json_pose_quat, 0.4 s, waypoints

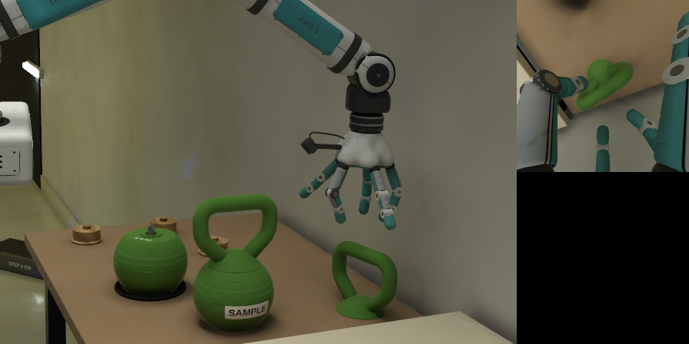R 730 -37 185, -1 0 -100, 93 36 -1, 69, tips 0 -43 146, 112 -36 130, 25 34 146, -25 34 147, -113 -37 129. Base. Camera 148 -1409 605, 27 94 -23, 96 -27 4
{"arm": {"position": [0.730, -0.037, 0.185], "rotation": [0.005, -0.566, -0.824, 0.002], "gripper": 0.069, "thumb": [0.000, -0.043, 0.146], "index": [0.112, -0.036, 0.130], "middle": [0.025, 0.034, 0.146], "ring": [-0.025, 0.034, 0.147], "little": [-0.113, -0.037, 0.129]}, "base": [0.000, 0.000, 0.000]}

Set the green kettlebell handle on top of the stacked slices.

{"arm": {"position": [0.743, -0.043, 0.170], "rotation": [0.003, -0.552, -0.834, 0.002], "index": [0.113, -0.037, 0.129], "middle": [0.025, 0.034, 0.147], "ring": [-0.024, 0.034, 0.147]}, "base": [0.000, 0.001, 0.001]}
